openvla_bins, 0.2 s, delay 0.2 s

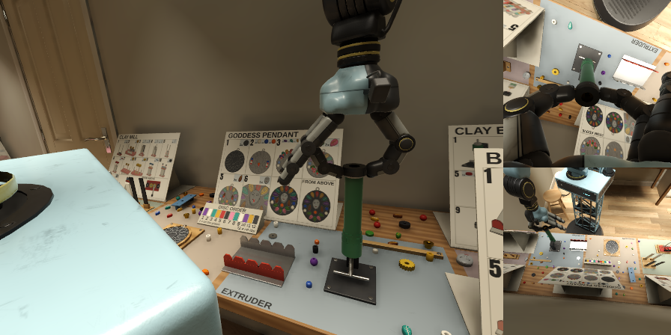R 178 13 409, 8 96 26, -98 3 19, 34, tips 0 -30 157, 30 119 162, 0 27 160, -30 119 162. Camera 1141, -8 -96 -26

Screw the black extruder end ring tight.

128 128 129 134 198 147 31 128 129 128 128 124 130 128 127 128 128 124 130
